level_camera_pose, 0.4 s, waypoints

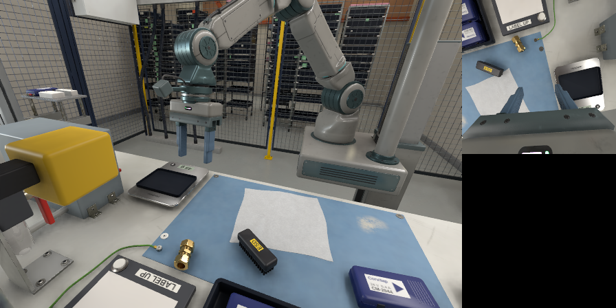R -80 211 448, -5 99 -14, -87 3 50, 65. Camera 379, 1 42 91, 100 -2 0
R480553362495599486413503550065

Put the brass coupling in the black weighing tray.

R480569334497598482401500513065
